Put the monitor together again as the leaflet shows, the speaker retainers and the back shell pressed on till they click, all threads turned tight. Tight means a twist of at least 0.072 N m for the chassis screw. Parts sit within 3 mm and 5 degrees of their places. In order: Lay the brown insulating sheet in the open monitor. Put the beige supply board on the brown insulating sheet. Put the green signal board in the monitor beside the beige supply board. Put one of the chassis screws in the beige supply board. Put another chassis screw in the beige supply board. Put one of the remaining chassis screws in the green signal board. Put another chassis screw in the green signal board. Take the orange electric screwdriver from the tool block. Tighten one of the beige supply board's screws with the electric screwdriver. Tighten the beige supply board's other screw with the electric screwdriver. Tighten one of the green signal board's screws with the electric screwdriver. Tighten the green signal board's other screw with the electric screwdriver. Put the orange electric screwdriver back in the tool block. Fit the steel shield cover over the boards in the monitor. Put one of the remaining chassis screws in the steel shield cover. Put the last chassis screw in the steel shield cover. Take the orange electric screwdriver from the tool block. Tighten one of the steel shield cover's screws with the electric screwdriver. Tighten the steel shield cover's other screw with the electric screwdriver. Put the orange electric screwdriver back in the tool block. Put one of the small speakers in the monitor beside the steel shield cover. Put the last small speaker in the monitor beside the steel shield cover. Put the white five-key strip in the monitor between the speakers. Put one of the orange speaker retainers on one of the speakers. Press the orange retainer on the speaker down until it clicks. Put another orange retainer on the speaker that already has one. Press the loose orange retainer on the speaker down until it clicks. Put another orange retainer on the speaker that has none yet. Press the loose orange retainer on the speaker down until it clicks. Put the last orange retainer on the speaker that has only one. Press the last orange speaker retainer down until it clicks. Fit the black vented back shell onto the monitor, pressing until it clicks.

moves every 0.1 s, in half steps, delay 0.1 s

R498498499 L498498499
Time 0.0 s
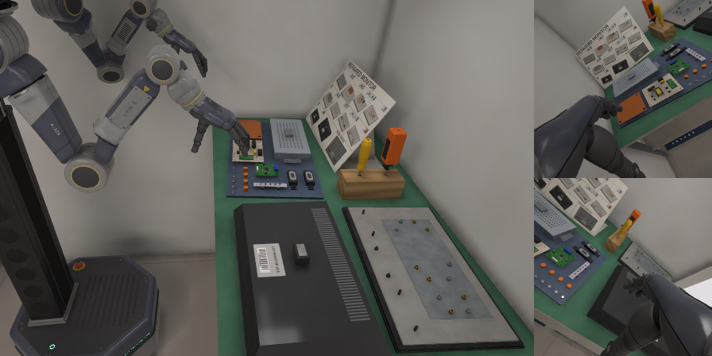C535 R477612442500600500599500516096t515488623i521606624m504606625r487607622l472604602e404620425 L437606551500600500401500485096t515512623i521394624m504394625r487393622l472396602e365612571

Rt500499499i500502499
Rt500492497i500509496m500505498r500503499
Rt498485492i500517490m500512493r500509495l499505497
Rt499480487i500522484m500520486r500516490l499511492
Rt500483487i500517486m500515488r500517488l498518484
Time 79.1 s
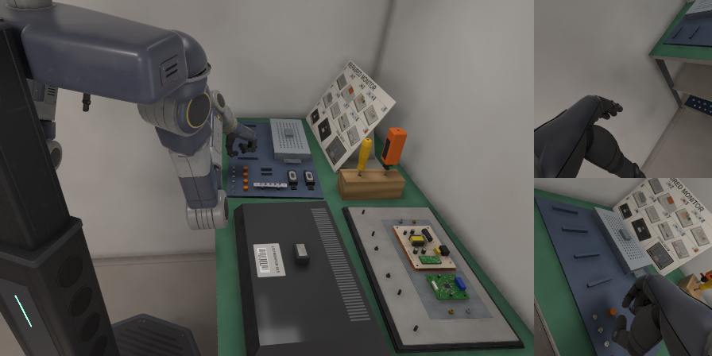C535 R485653501500600499579500561006t518532606i518561608m506544574r490540566l479539560e473639415 L376620515500600500471500404096t515512623i521394624m504394625r487393622l472396602e354636458

R488524509
R496512499
hold
hold
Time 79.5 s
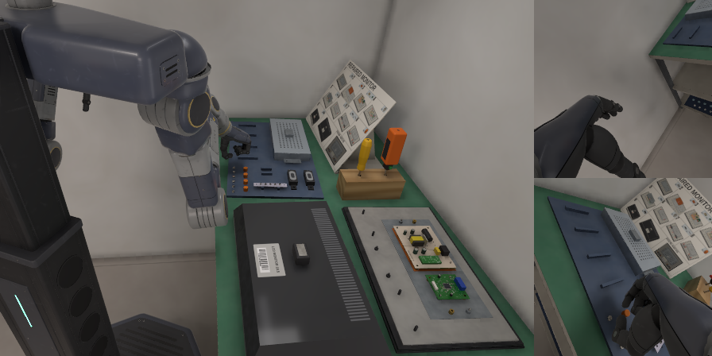C535 R482657503500600500579500562006t518532606i518561608m506544574r490540566l479539560e472639416 L376620515500600500471500404096t515512623i521394624m504394625r487393622l472396602e354636458

hold
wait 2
R503498497
hold
hold
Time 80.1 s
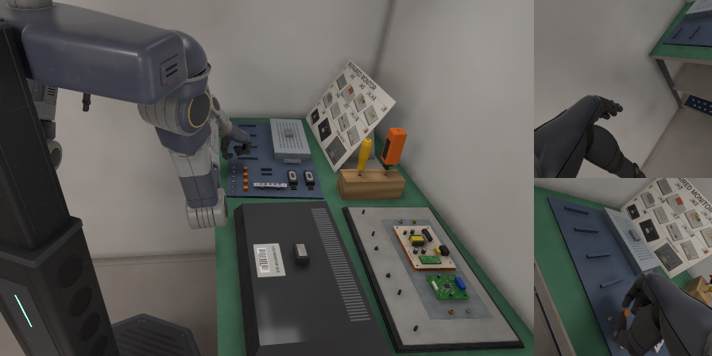C535 R483657503500600500579500562006t518532606i518561608m506544574r490540566l479539560e472639415 L376620515500600500471500404096t515512623i521394624m504394625r487393622l472396602e354636458

R501500498
hold
R501502498
R501516498
R501530498
R498540499
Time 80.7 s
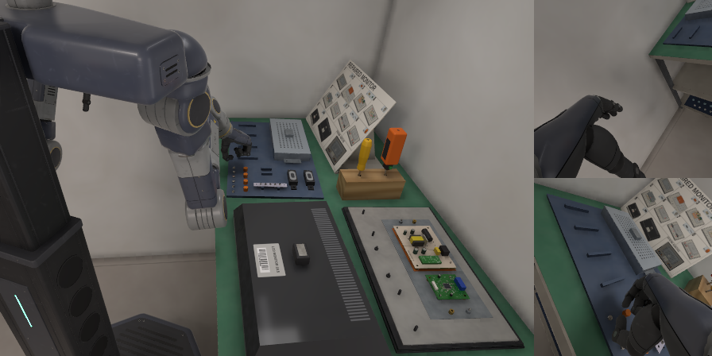C535 R483660503500600500579500562006t518532606i518561608m506544574r490540566l479539560e472639415 L376620515500600500471500404096t515512623i521394624m504394625r487393622l472396602e354636458

R498542499
R501532498
R501522498
hold
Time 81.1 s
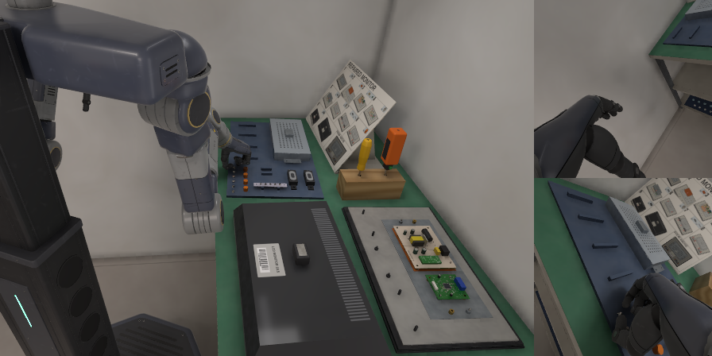C535 R483668503500600500579500562006t518532606i518561608m506544574r490540566l479539560e470640412 L376620515500600500471500404096t515512623i521394624m504394625r487393622l472396602e354636458

R499502497
hold
Rt500505500i501495500
hold
Ri501495500
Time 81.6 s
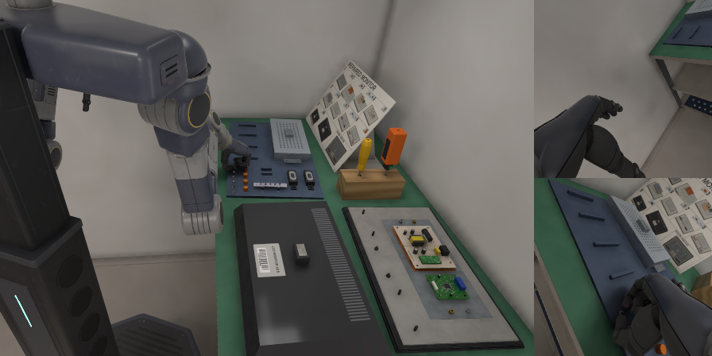C535 R483669503500600500579500562004t518533606i518561608m506544574r490540566l479539560e470640411 L376620515500600500471500404096t515512623i521394624m504394625r487393622l472396602e354636458

Ri500495500
Rt500497500i500499499
Rt500500499i500497498m500500499r500500499l500500499
Rt500502498m500500497r500500497l501500497
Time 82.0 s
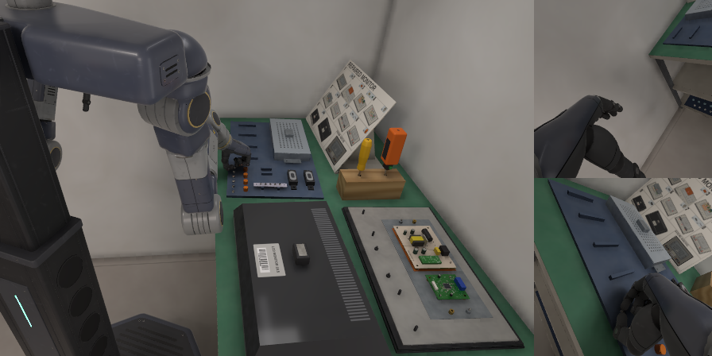C535 R483668503500600500579500562000t518536607i519556609m506544574r490540566l479539560e470640411 L376620515500600500471500404096t515512623i521394624m504394625r487393622l472396602e354636458

Rt500504498i500496498
Rm500500497r500500497
Ri501495498m500500497r500500497l501500497
Rm500500497r500500497
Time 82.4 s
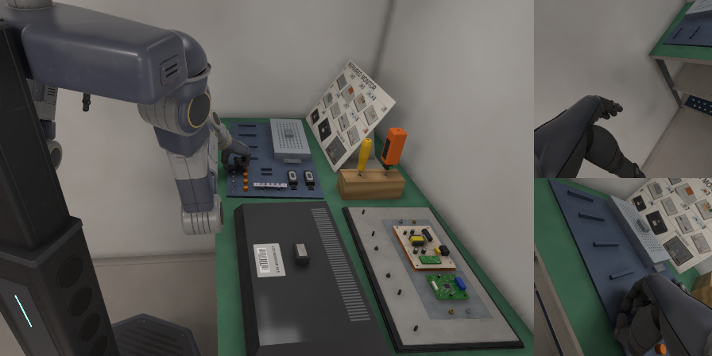C535 R483668503500600500579500562000t517535606i519555607m506544571r490540563l479539557e470640411 L376620515500600500471500404096t515512623i521394624m504394625r487393622l472396602e354636458

Rt501504498m500500497r500500497
Rm500500497r500500497l500500498
R501496498
R501488498m500500497r500501498l500501498
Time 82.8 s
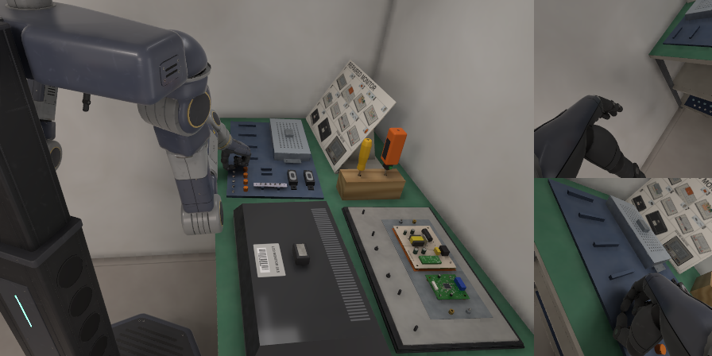C535 R483668503500600500579500562000t518535606i519554607m506544567r491540560l479539554e470640411 L376620515500600500471500404096t515512623i521394624m504394625r487393622l472396602e354636458

R505476498
R513466492500502500500
R532456482500506500500m500501498r499501499l500501499
R557446471500510500500
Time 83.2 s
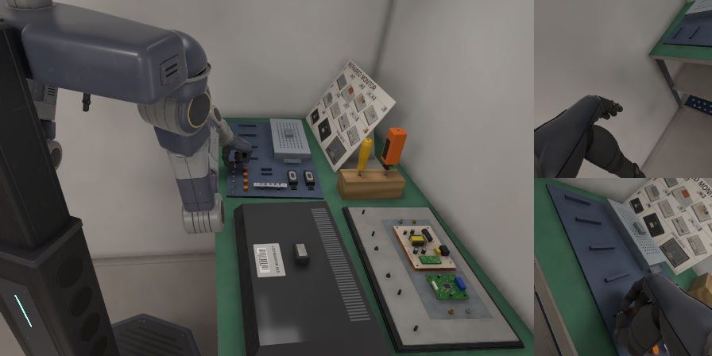C535 R484664503500600500579500561000t518535606i519554607m506544564r491540558l479540552e471640412 L376620515500600500471500404096t515512623i521394624m504394625r487393622l472396602e354636458

R575444463500512500500
R585448458500512500500r500501499l500501499
R591458454500514500500
R593470452501514498500
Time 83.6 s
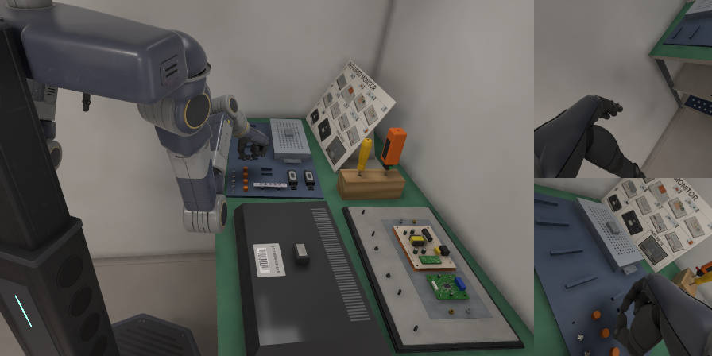C535 R499653495500600500584500555000t518535606i519554607m506545563r490541557l479541552e472639412 L376620515500600500471500404096t515512623i521394624m504394625r487393622l472396602e354636458

R596480451501514498500r500502499
R598488452500514500500e517498495
R598494452500514500500e520496497
R598498450498514499500
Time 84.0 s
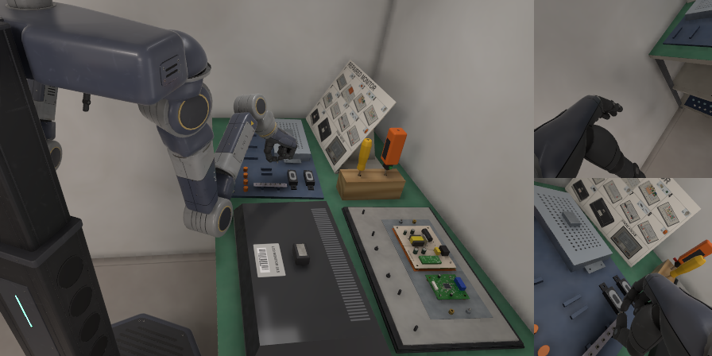C535 R520648485500600501589500546000t518535606i519554607m506545563r490543556l478542551e474639411 L376620515500600500471500404096t515512623i521394624m504394625r487393622l472396602e354636458

R598500450498512499500
R598500452501512498500
R598498452501514498500
R596498449501514498500
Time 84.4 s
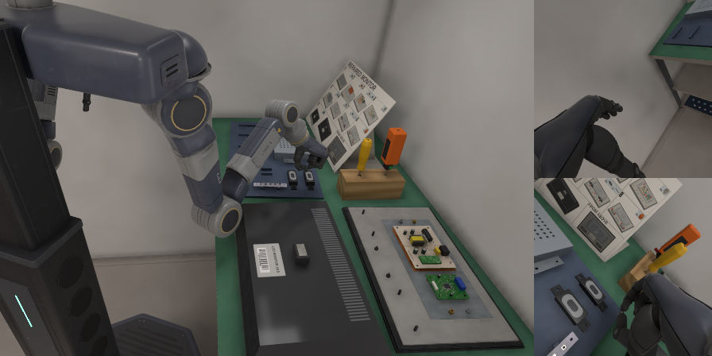C535 R542648475500600500593500537000t518535606i519554607m506545563r490543556l478542551e479638411 L376620515500600500471500404096t515512623i521394624m504394625r487393622l472396602e354636458

R596498449500514500500
R596498451500514500500
R598498452501514498500
R596498449501514498500
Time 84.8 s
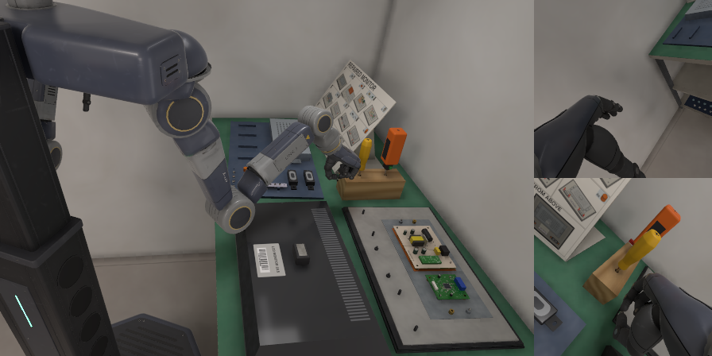C535 R563648465499600500596501527000t518535606i519554607m506545563r490543556l478542551e487635413 L376620515500600500471500404096t515512623i521394624m504394625r487393622l472396602e354636458

R596498449501514498500e552476502
R596498451501514498500e556472499
R596498451501514498500
R596498451501514498500
